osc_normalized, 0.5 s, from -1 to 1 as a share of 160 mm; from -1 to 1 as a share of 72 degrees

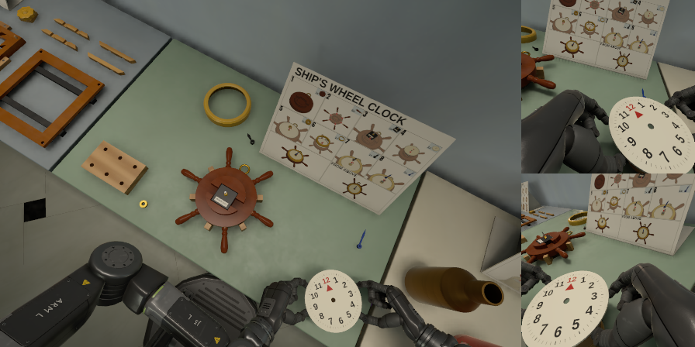R 427 -284 81, -34 66 -67, 89 46 0, 29, tips 15 16 124, 15 77 125, 6 43 74, -10 40 66, -22 39 59. L 363 -162 81, 34 -66 -67, -89 -46 0, 29, tips 15 -16 124, 15 -77 126, 6 -43 74, -10 -40 66, -21 -39 60. Base. Camera 361 9 788, 30 11 -95, 50 -86 6

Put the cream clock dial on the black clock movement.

[0.070, 0.510, 0.058, 0.006, -0.004, -0.164, 0.39, 0.000, 0.000, 0.000, 0.000, 0.000, 0.000, 0.000, 0.000, 0.000, 0.000, 0.000, 0.000, 0.000, 0.000, 0.000, 0.230, 0.572, 0.051, 0.004, -0.006, -0.157, 0.40, 0.000, 0.000, 0.000, 0.000, 0.000, 0.000, 0.000, 0.000, 0.000, 0.000, 0.000, 0.000, 0.000, 0.000, 0.000, 0.000, 0.000, 0.000]
